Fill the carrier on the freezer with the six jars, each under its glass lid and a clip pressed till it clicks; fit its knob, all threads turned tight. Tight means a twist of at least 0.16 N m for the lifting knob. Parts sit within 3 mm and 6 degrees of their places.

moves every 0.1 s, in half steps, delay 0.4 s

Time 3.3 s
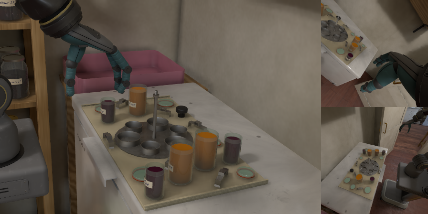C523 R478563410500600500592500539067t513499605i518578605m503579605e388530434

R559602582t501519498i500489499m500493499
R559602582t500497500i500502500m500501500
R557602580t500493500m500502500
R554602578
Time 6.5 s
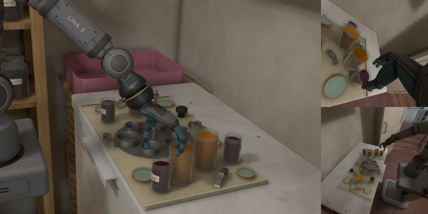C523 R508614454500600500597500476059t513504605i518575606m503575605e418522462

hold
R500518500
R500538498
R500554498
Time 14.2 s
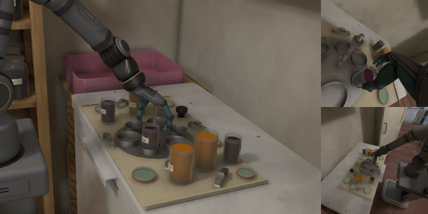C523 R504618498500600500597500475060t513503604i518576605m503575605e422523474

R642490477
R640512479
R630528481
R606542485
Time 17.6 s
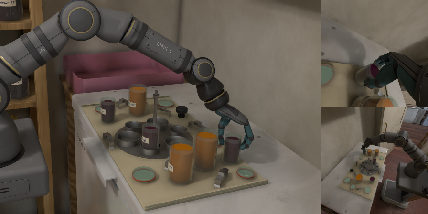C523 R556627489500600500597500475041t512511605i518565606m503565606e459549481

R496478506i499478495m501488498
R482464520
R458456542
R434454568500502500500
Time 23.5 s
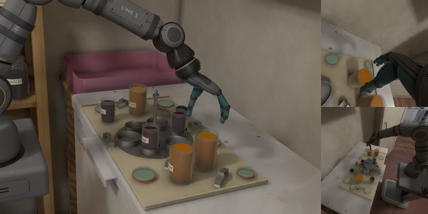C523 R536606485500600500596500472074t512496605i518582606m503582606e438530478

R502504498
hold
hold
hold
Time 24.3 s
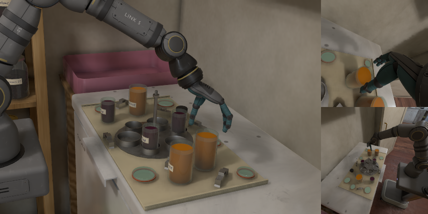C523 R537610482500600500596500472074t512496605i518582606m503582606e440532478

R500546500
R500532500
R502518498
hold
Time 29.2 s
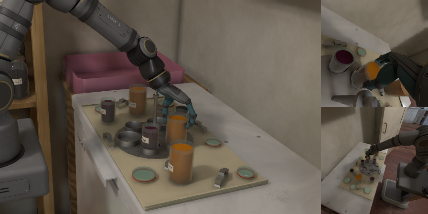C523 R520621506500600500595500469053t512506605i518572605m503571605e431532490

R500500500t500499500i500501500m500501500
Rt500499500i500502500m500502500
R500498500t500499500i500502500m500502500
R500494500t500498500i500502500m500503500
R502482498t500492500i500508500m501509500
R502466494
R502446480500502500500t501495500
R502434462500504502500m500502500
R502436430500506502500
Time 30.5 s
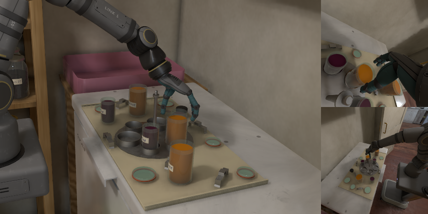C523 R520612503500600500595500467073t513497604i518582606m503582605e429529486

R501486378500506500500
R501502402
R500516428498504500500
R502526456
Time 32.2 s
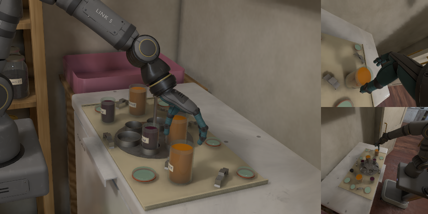C523 R521610465501600500592499461073t513497604i518582606m503582605e427525472

R502518500
hold
hold
hold
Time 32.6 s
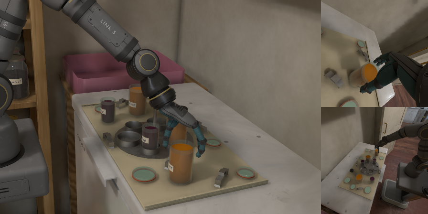C523 R521619465500600500592501461073t513497604i518582606m503582605e432527475

Rt500503500i500498500m500497500
Rt500508500i500492500m500492500
Rt500512500i500489500m500488500
Rt500511500i500489500m500488500
Rt500503500i500490500m500493500
Rt500507500i499498500m500500499
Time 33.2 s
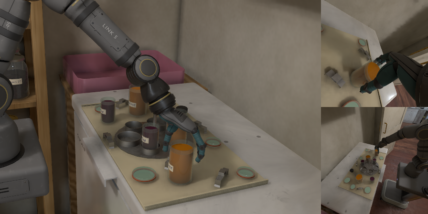C523 R521621465500600500592500461073t513497605i518582606m503582605e433528477

Rt501520499i499492500m500497499
Rt502532495i499485498m500493498
R500498498i499483498
R502486498t502531494i499480497m501489498
R500470500t502531494
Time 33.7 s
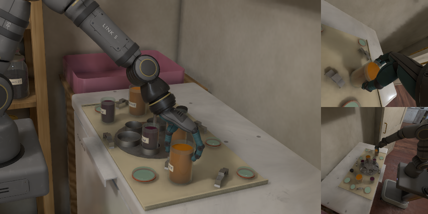C523 R521621465500600500592500461056t513504604i518572606m503572605e433528477

R496444508500498500500
R486424518500494500500
R470410540500488500500
R454406560500484500500
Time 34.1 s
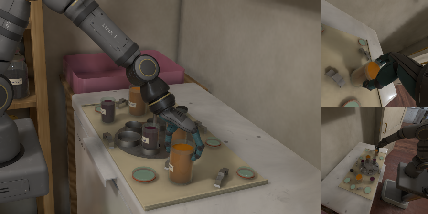C523 R521621465500600500592500461053t513507605i518573605m503572605e433527476

R440412578500482500500
R431420588500482500500
R427432594500482500500
R423444600500482500500
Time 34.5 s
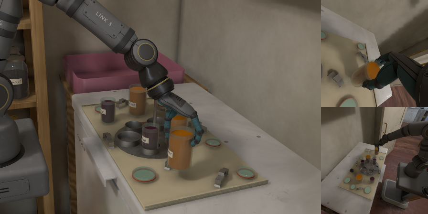C523 R519611468500600500593500463053t513507605i518573605m503572605e426524472

R419460603500482502500
R419478605500482502500
R421502602500482502500
R427526596500482500500
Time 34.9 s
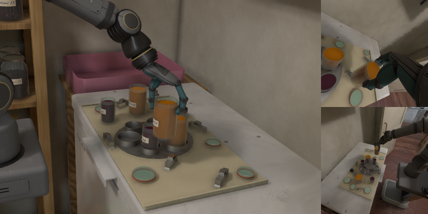C523 R508597481500600500596500473053t513507605i518572605m503572605e414521461

R440556578500482500500
R454578558500484500500
R472584534500488502500
R486576518502492502500
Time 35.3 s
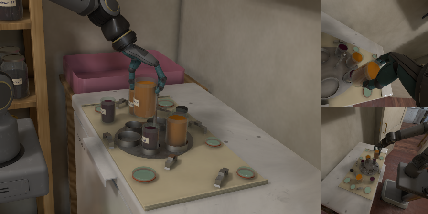C523 R495593498500600500599500483053t513507605i518572605m503572605e409521455

R496556506502494502500
R502538500
R504522496
R504512496500500500500t501531494m500489499
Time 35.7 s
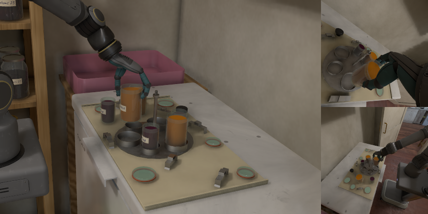C523 R486604509501600499600499492053t513507605i518572605m503572605e410521460

hold
hold
hold
R500506500
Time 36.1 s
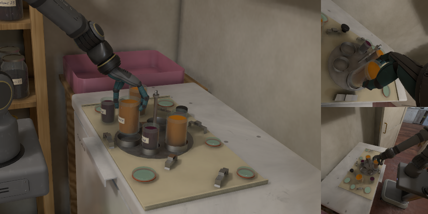C523 R486612510500600500600500495053t513507605i518572605m503572605e413521464

R498516500
R498526500
R498528500
R500528498
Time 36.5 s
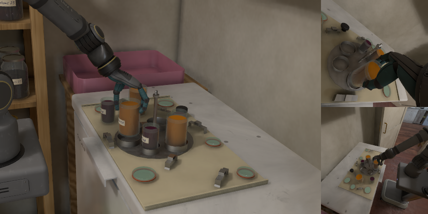C523 R486613510500600500600500494053t513507605i517572605m503572605e413521464

R500526498
R502520498
R502514500
hold
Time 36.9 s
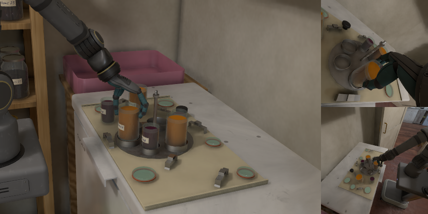C523 R486618510500600500600500494053t513507605i517572605m503572605e414521467

hold
hold
R500504498t500524497i500485499m500491499
Rt500508500i500495500m500497500
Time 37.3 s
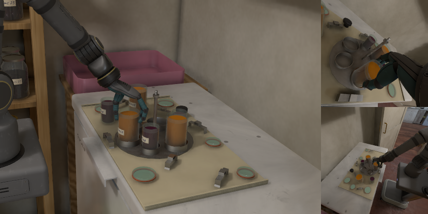C523 R486621510500600500600500494053t513507605i517572605m503572605e416522469

R500502498t500499500i500501500m500501500
R502500498t500499500i500501500
Rt500499500i500502500m500502500
R502496498t500498500i500502500m500502500
R500484500t500494500i500506500m500506500
R498468502500498500500t500490500i500508500m500508500
R494448514500494500500t500493500i500506500
R486438530500490500500m501504500
R472444556500486500500t500501500m501501500
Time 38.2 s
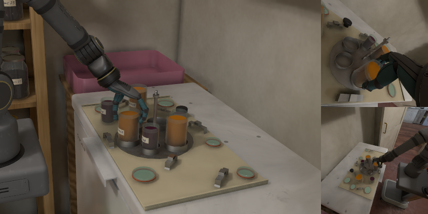C523 R486621510500600500600500494058t513504605i518575605m503574605e416522469

R457460582500484500500
R445478604500482500500
R437488616500482500500
R435496618500482500500
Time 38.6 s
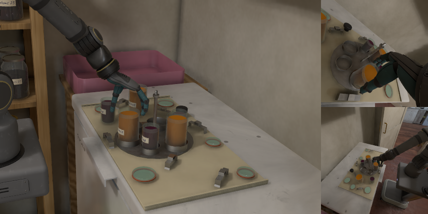C523 R485614512500600500600500497074t512496605i518583605m503582605e413521465

R437502610500484502500
R449516588500488502500
R466526560502492502500
R484532530502494500500
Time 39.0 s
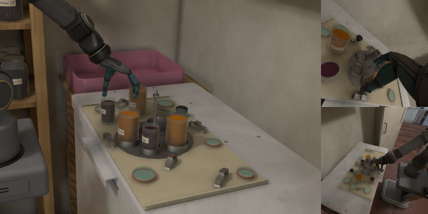C523 R477609527501600500600499506073t513497605i518583605m504582606e413521467

R498528510
R506520500
R508514496
hold
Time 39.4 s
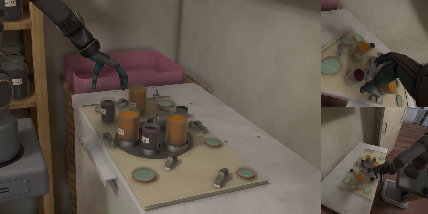C523 R467610543500600499599500514073t513497605i518583605m504582606e414523476

hold
hold
hold
R504518498t500503500i500495500m500496500
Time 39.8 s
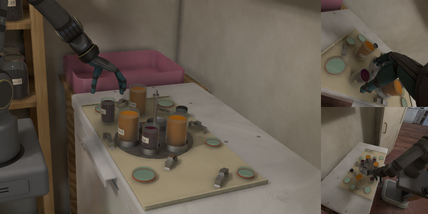C523 R467614544500600500599500516073t513497605i518583605m504582606e415523478

R504536498
R504554498m500496500e504512536
R504556498t500503500i500496500m500496500
R502546498
R502532498t500503500i500498500
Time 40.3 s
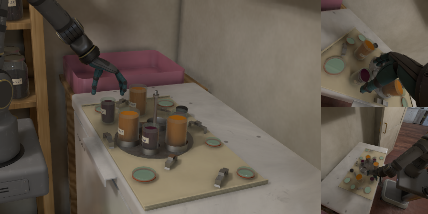C523 R467615544500600500599500516072t513497605i518582606m504582606e415523479

R502518498t500501500i500501500m500500499
Rt500505500i500496500m500497499
Rt500499500i500499500m500499500
Rt500504500i500496500m500498500
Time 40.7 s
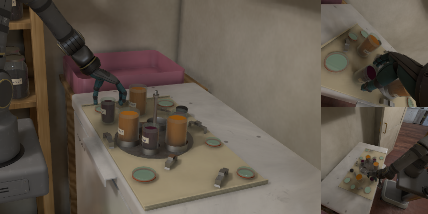C523 R468624544500600500599500515063t513501605i518576605m504576605e416525484

Rt500499500i500502500m500501501
Rm500501500
Rt500501499i500496500m500495500
Rt500507500i500489500m500488500
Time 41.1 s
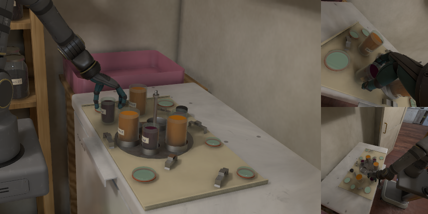C523 R468627544500600500599500516057t513504605i518573606m504574605e416526486

Rt500510500m500488500
Rt500511500i500489500m500488500
Rt500510500i500499500m500495500
Rt500503499i500496499m500499499
Rt501514497i500489497m500496498
Rt502525494i499481495m500492497
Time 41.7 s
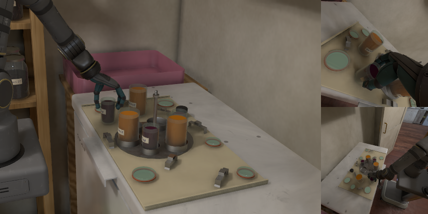C523 R468626544500600500599500516044t513509605i518566606m504566605e416526486

R502492498t502529493i499480495m500490497
R504480498t503531492i499479494m500489497
R516466488
R534454476
R556448458
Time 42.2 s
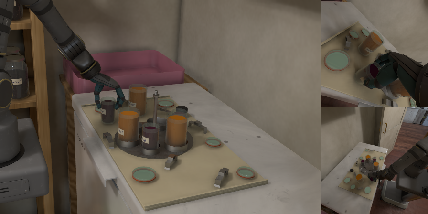C523 R468627544500600500599500516039t513511604i518564605m503562605e416526486

R576446444500498500500
R582452439
R578460442
R562480454
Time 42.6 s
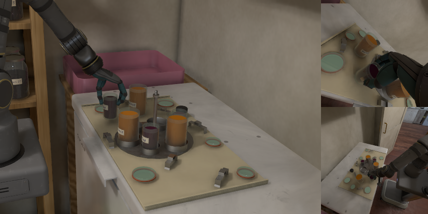C523 R471621542500600500599500516038t513511604i518563605m503561605e416525483

R544502468
R528518480
R516524488
R510520492
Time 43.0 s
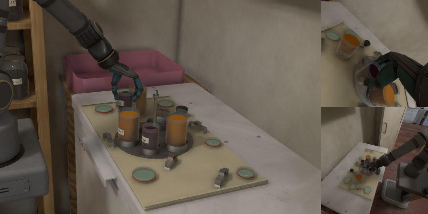C523 R484614532500600500599500516038t513511604i518563605m503561605e417523476

R506514496
R504508498
hold
hold
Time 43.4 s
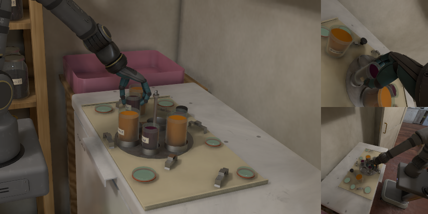C523 R488617529500600500599500516038t513511604i518563605m503561605e419523476

hold
R500508498500498500500
R500516498
R498526498
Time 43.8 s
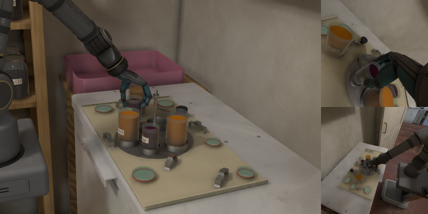C523 R489618529500600500599500516038t513511604i518563605m503561605e419524478

R500528498
R500528498
R500526500
R500520500
R500514500
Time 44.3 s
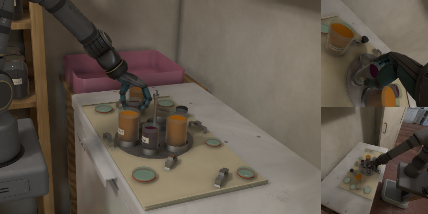C523 R489621529500600500599500517038t513511604i518563605m503561605e420524479

hold
R500502498
hold
hold
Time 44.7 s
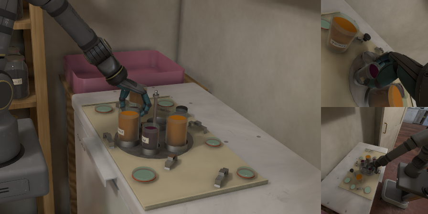C523 R489625529500600500598500517038t513512604i518563605m503561605e421525482

hold
Rt501516498i499489498m501495499
Rt500499500i500499500m500499500
R500500500i500501500m500501500
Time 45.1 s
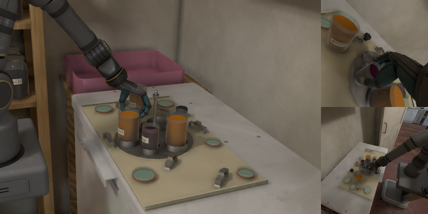C523 R489626529500600500598500517038t513512604i518563605m503561605e421526483

R500498500t500499500i500502500m500501500
Rt500499500i500502500m500502500
R502494500t500498500i500502500m500502500
R502484500t500494500i500508500m500510500
R502472506t500490500i500513500m500517500
R502458524t500488500i500514500m500517500
R504448548m500510500
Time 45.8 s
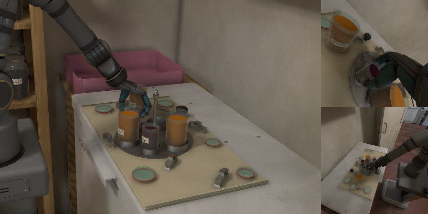C523 R488626529500600500599500517044t513509605i518567605m503564605e421526482

R504440576t500496500
R503438596500498502500
R503440608
R501442610
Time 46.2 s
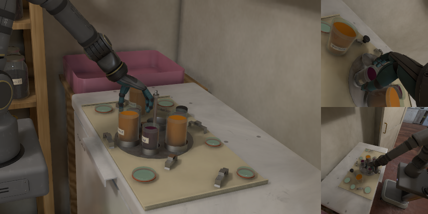C523 R489621531500600500599500517069t512499605i518580605m503580605e420525481

R499452600500498500500
R497464586
R498488562
R502508540
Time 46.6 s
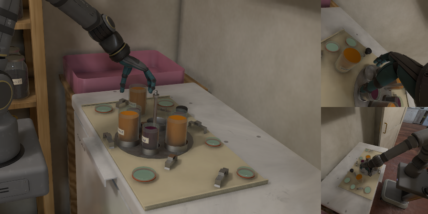C523 R489611547500600500598500518073t512496605i518582605m503582605e421526484

R504520518
R508522506
R508516498
R508512496
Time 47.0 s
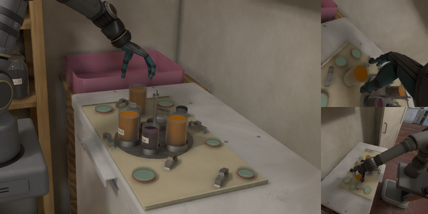C523 R489606560500600499598500518073t512497605i518582605m503582605e424530491

hold
hold
hold
hold
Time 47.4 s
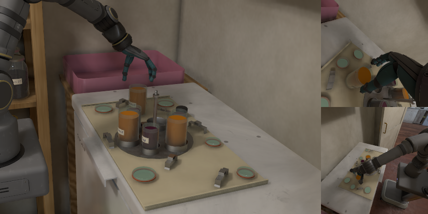C523 R490609562500600500598500519073t512497605i518582605m503582605e425532494

R502518498
R502536498
R502554498
R502556498
R502546498
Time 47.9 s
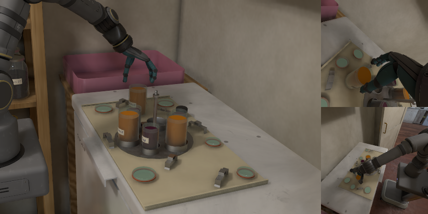C523 R490610562500600500598500519073t512497605i518582605m503582605e425532494

R502532498
R502518498
hold
hold
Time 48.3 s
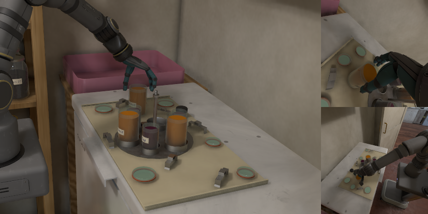C523 R490618562500600500598500518073t512497605i518582605m503582605e426534497

hold
Rt500502500i500497500m501497500
Rt500508500i500491500m501492500
Rt500511500i500488500m500488500
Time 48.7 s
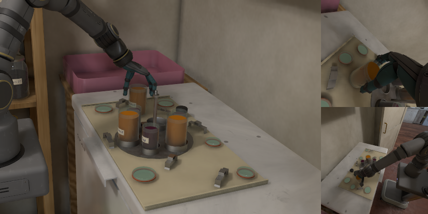C523 R490622562500600500598500519073t512497605i518582605m503582605e426535498

Rt500511500i500488500m500488500
Rt500503500i500495500m500493500
Rt500499500i500499500m500500499
Rt501511500i499493500m500497499
Rt501524498i499485499m500494499
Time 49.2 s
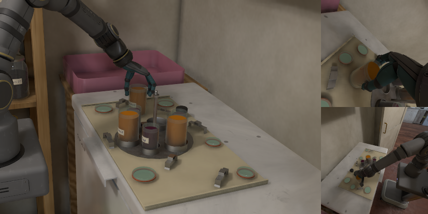C523 R490622562500600500598500519057t513504605i518573605m503573605e426535498

R500496498t502533495i499480498m500490499
R502486496i499480497
R506472490500502500500i499479496m500489498
R520456470502506500500
R536446446502510500500
R553444418500514500500
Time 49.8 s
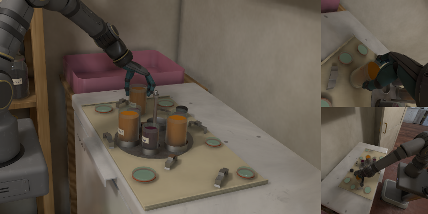C523 R490622562500600500598500519053t512506605i518571606m503571605e426535498

R563448404500516500500
R561456402500518500500
R557466410500516500500
R542486430500512500500
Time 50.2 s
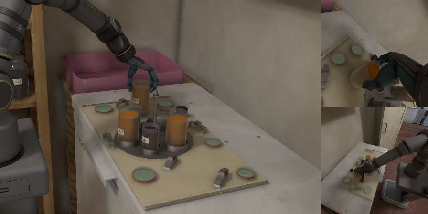C523 R494615557500600500599500515053t512505605i517571605m503570605e426533495

R530506452
R518520472500504500500
R510524486
R506518494
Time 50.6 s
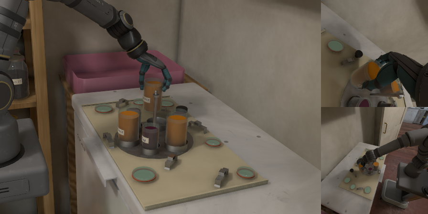C523 R503609541500600500600500506053t512505605i517571605m503570605e427529487

R504510496
R502504498
hold
hold
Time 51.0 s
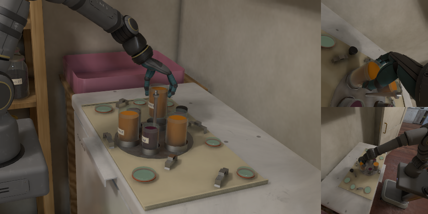C523 R507612537500600500600500503053t512505605i517571605m503570605e428529486

hold
Rt501532494i500480497m501490498
hold
hold
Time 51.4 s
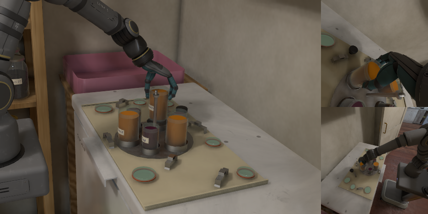C523 R507613537500600500600500503053t512505605i517571605m503570605e428530487

R500496496
hold
hold
hold
hold
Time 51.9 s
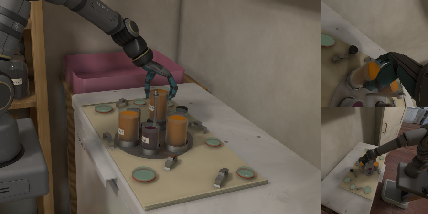C523 R507613537500600500600500503053t512505605i518571605m503570605e428530487

R498506498
R498516498
R498524498
R498528498
R500526500
R500524498t503531494
